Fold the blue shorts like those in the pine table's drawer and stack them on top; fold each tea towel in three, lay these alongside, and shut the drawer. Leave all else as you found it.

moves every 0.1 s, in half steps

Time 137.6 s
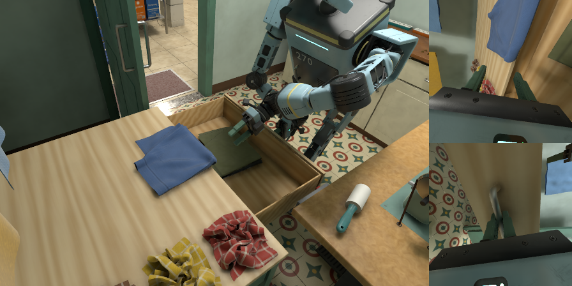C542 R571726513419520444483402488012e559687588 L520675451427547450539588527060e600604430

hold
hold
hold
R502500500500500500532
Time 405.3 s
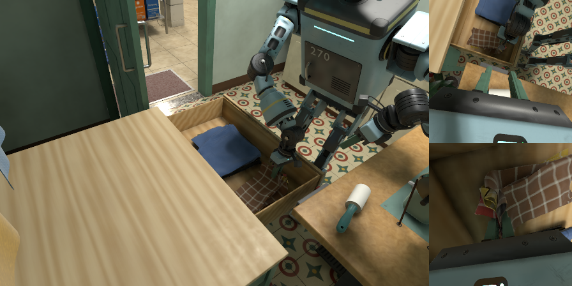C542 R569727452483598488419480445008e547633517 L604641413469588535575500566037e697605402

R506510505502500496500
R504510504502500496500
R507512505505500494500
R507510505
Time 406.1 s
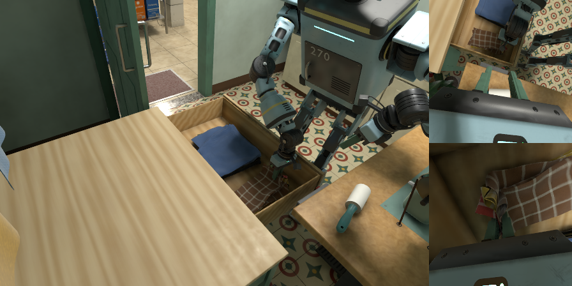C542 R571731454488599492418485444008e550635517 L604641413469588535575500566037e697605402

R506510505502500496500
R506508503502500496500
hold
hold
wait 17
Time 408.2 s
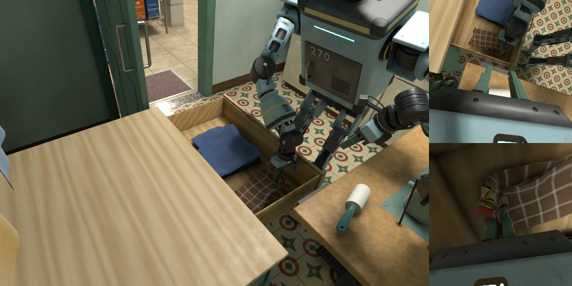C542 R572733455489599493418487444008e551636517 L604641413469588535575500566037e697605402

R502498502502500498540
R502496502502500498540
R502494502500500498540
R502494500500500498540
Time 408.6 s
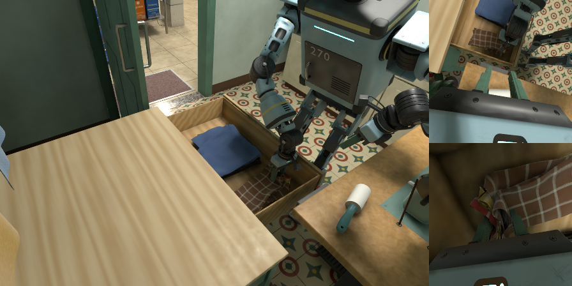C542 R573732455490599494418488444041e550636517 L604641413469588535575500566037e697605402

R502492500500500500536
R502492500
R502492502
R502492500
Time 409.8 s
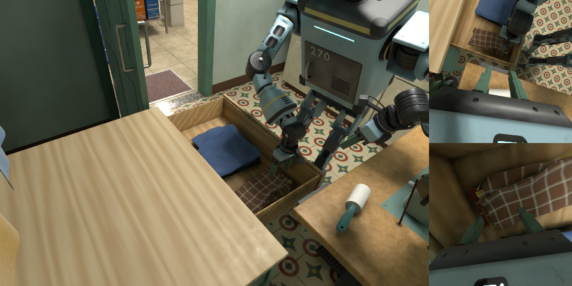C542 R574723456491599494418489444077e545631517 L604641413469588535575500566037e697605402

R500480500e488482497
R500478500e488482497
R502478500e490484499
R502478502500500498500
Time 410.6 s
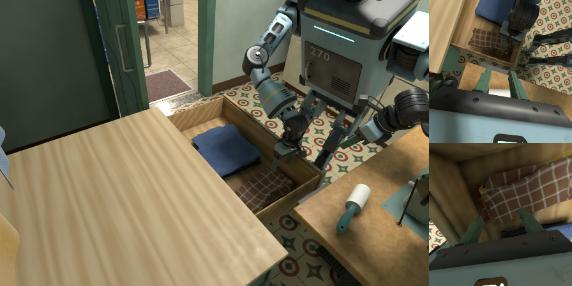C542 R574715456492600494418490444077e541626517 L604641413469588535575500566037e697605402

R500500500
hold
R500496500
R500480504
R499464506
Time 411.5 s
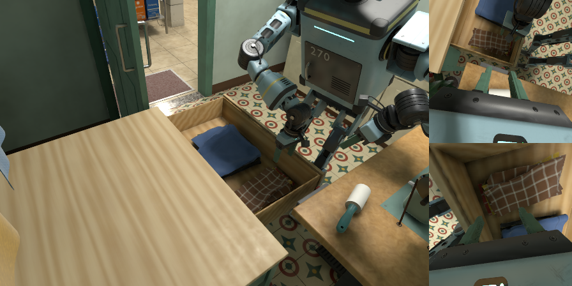C542 R574703458492599494418490444077e536620518 L604641413469588535575500566037e697605402

R501456506
R501456510502500500460
R501466528502500500460
R501476544500500502460
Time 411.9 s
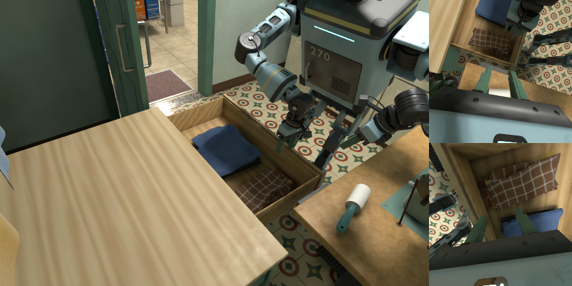C542 R574694462492599495418490444054e533614519 L604641413469588535575500566037e697605402

R502482553498500502460
R502482555500500500460
R500482554500500500467
R500482554
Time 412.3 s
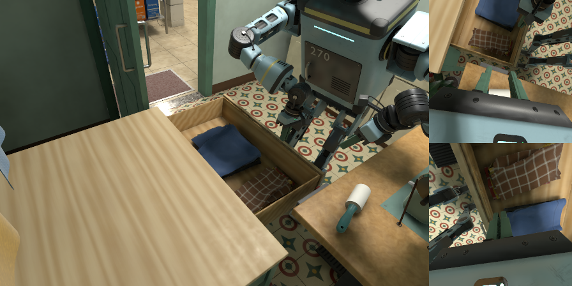C542 R575690472491599494418489444004e526611525 L604641413469588535575500566037e697605402

R502484555500500502500
R502486553e482484520
R504494549
R505504543
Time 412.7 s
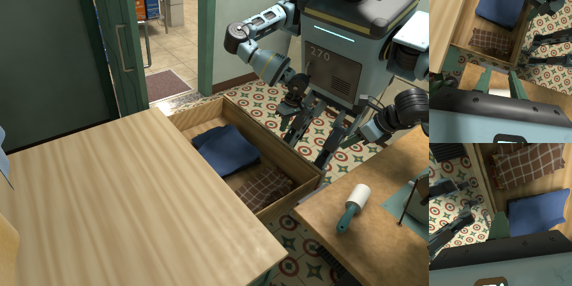C542 R575688484490599493418488444000e522608530 L604641413469588535575500566037e697605402

R507510541500500502500
R505510541
R505508541500500502500
R505510541
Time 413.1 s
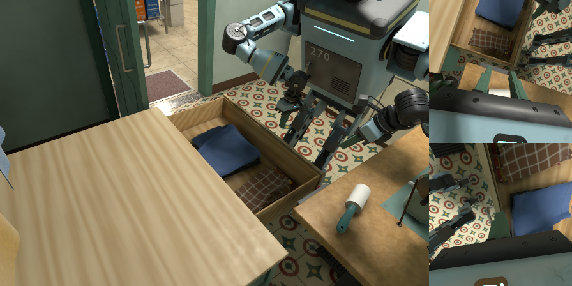C542 R576689493489599493418486444000e520610534 L604641413469588535575500566037e697605402

R507510541500500502500
R507510541
R505508541498500502500
R504510539
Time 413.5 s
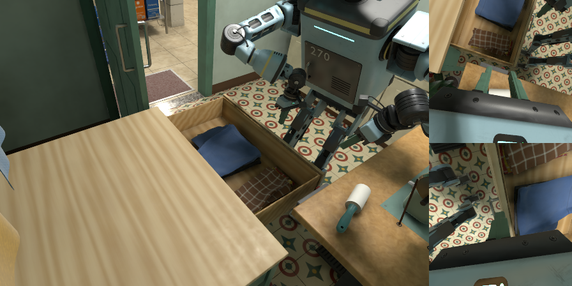C542 R578691502487599491419485444000e518613537 L604641413469588535575500566037e697605402

R505518529
R506528517500500502500
R505532511
R503530510e506516499
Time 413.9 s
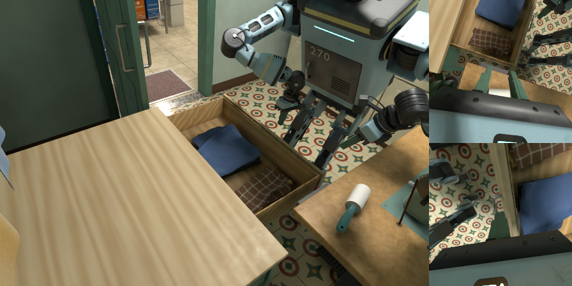C542 R579697506486599491419484444000e519617539 L604641413469588535575500566037e697605402

R503530512
R503530510
R501528506500500502500
R500526502
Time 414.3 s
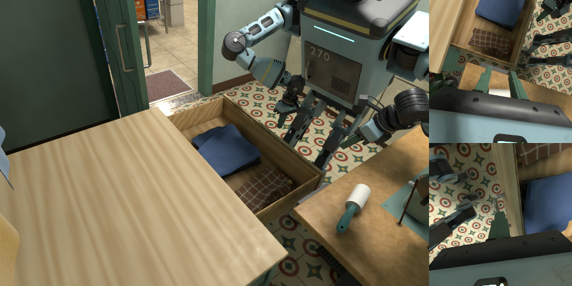C542 R579704508486599491419483444000e520621539 L604641413469588535575500566037e697605402

R500524500
R500524500
R498524500
R498524500
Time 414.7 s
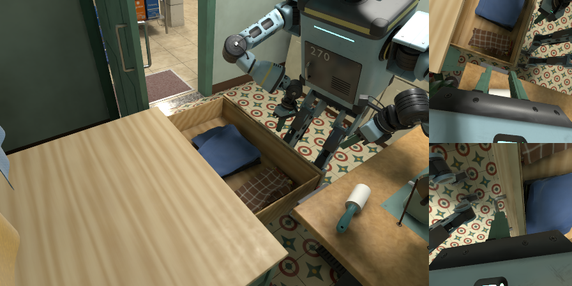C542 R579709508486599491419483444000e521624539 L604641413469588535575500566037e697605402

R500524500
R500522498
R500514498
hold
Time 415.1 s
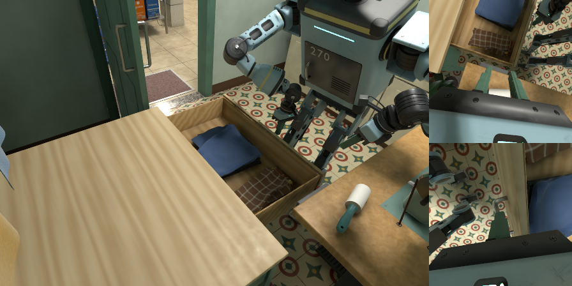C542 R579713507486599491419483444000e522627540 L604641413469588535575500566037e697605402

R500500502
hold
hold
hold
R494500495498500500500
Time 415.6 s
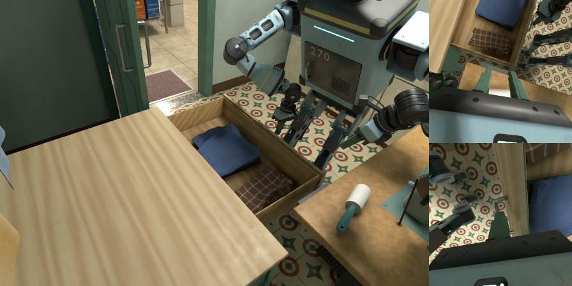C542 R579712508486599491419483444000e522627540 L604641413469588535575500566037e697605402

R489500491
R485500488498500502500e496488498
R485500490
R485502490498498502500
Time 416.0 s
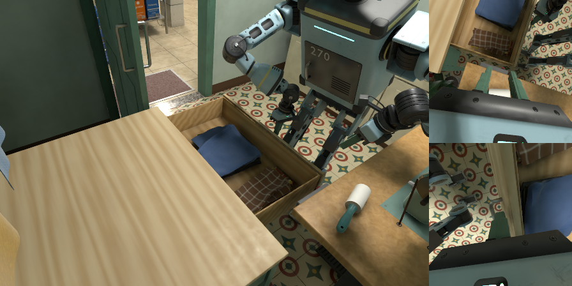C542 R576713505485598489419482444000e521625540 L604641413469588535575500566037e697605402

R485502490498500502500
R485500490498500504500
R485500488
R474500483495500506500
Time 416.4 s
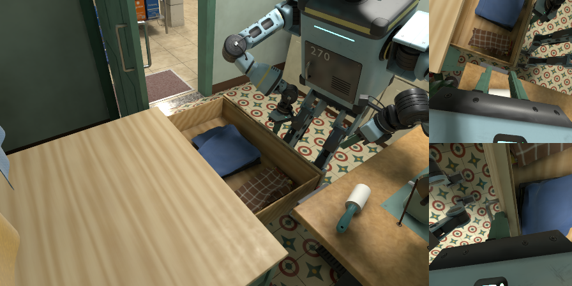C542 R574713504484598489420481444000e521624540 L604641413469588535575500566037e697605402

R461500473493500509500
R455500469493500511500
R455500469493500511500
R457500469493500511500e496486496
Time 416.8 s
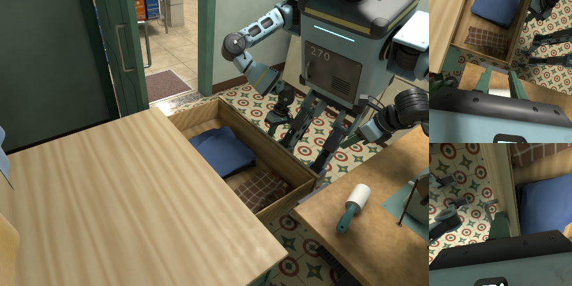C542 R567713499479597485421474445000e520623541 L604641413469588535575500566037e697605402

R457500471493500511500e496486496
R455500469493500511500e496490498
R457500469493500511500e496492500
R457500469493500511500e498492498
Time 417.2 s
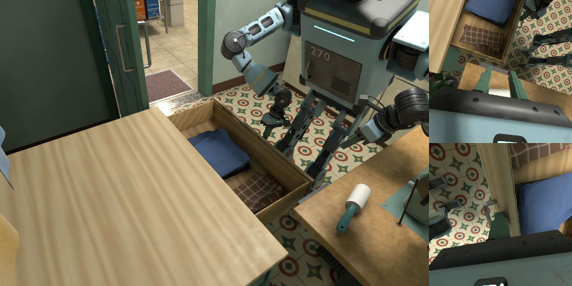C542 R560713495473594481422467446000e519621540 L604641414469588535575500566037e697605402

R457498469493500511500e498492498
R457498469493500511500e496492500
R455498469491500511500e498494498
R457498469491500511500
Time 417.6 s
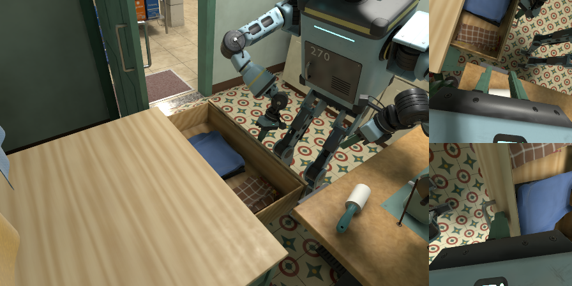C542 R553713490468592477424461448000e519620540 L604641413469588535575500566037e697605402

R457498469493500511500
R457498469493500511500
R457498469493500511500
R457496469493500509500e497504508
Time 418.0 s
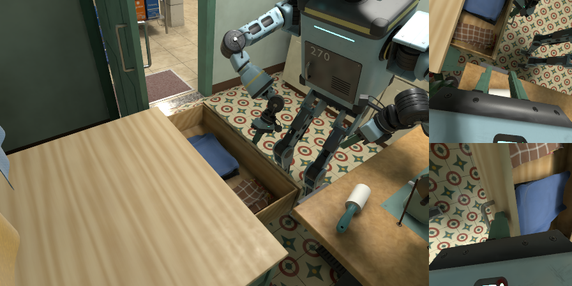C542 R547713486463589474426455449000e519619540 L604641413469588535575500566037e697605402

R457496469493500509500e498512516
R457496469493500509500e499510512
R455496469493498509500e500502502
R458496467493500509500
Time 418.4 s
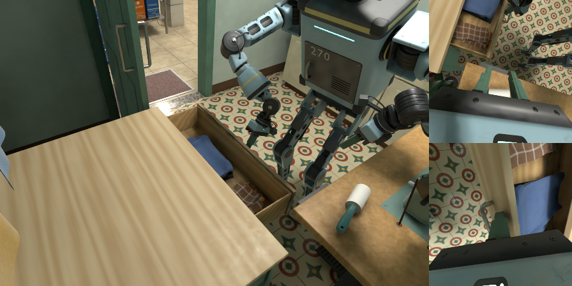C542 R539713480459587471429450451000e519621542 L604641413469588535575500566037e697605402

R457496469493500509500
R457496469493500509500
R457496469493500509500
R457496469493498509500
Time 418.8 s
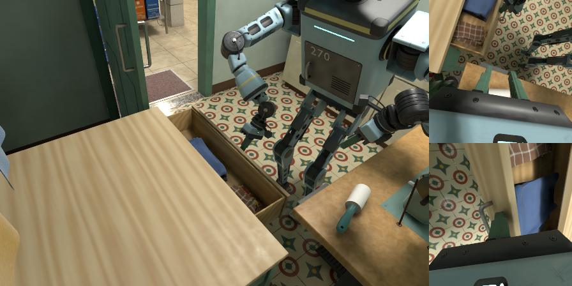C542 R532713475455584468431445453000e519621541 L604641413469588535575500566037e697605402

R459496469493498509500
R457496469493500509500e503496488
R459496469493500509500
R459494469493500509500
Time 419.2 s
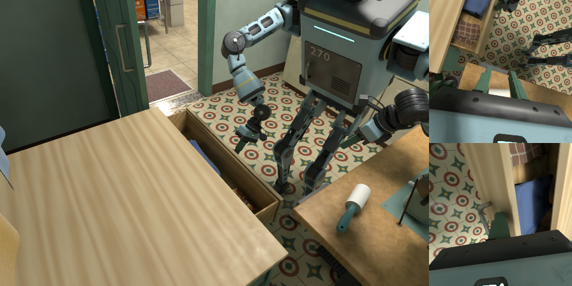C542 R526713471452581466433441454000e519621540 L604641414469588535575500566037e697605402

R459494469493500509500
R458494467493500509500
R458494467493498509500
R459494469493498509500
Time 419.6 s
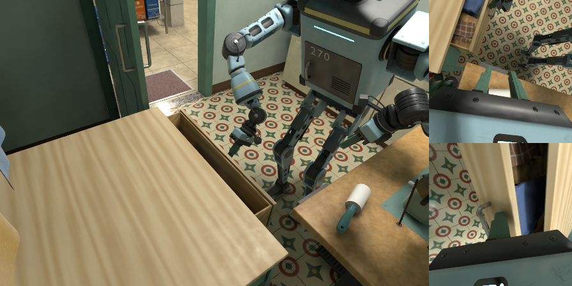C542 R518714466448577463436436457000e520622539 L604641414469588535575500566037e697605402

R461494469493500509500
R459494469493500509500e510500485
R459494469495500509500
R465494472495498507500
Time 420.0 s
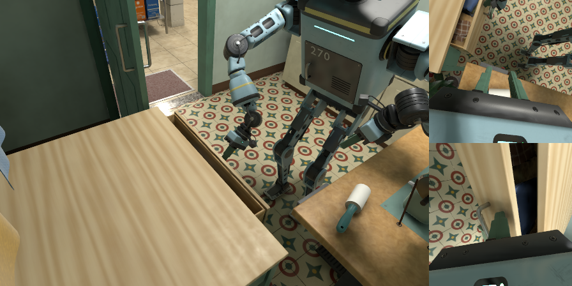C542 R512714461445574461439432459000e522623537 L604641413469588535575500566037e697605402

R472494477495498506500
R476494479
R476494479497500506500
R474494479
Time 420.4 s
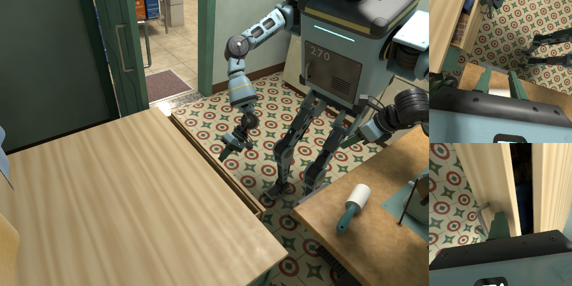C542 R507714458443572461441431459000e523623536 L604641414469588535575500566037e697605402

R474492479
R476492479496498504500
R476492479
R476492479495500506500
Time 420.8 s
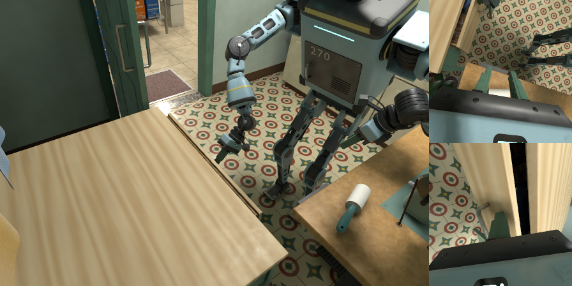C542 R503714456443571460441430460000e524624535 L604641414469588535575500566037e697605402

R476492479
R482492484
hold
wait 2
R489492489
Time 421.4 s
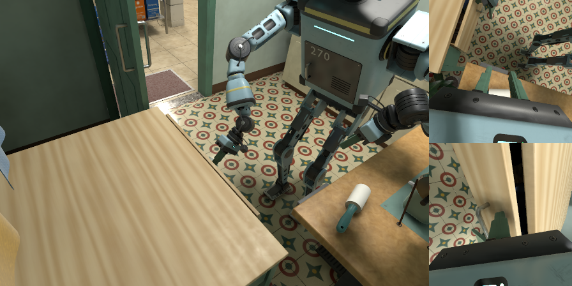C542 R502714454442571460442429460000e525625534 L604641413469588535575500566037e697605402

R487492486
R486492484
R486492484
R486492484498498504500
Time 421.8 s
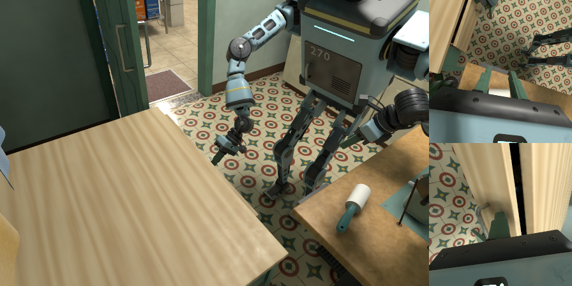C542 R500714453442571460442429460000e525625534 L604641414469588535575500566037e697605402

R485492486
R485492486
R486492484
R484492484
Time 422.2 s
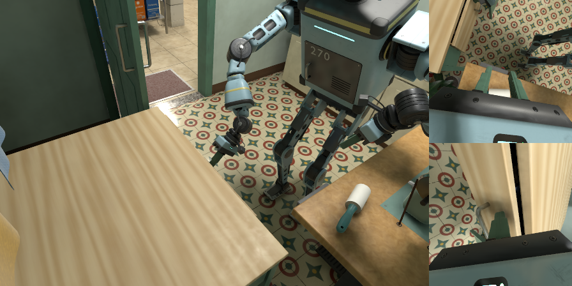C542 R498714452442570460442429460000e526625533 L604641413469588535575500566037e697605402

R486492484
R485492486
R485492486
R486492484e503496490
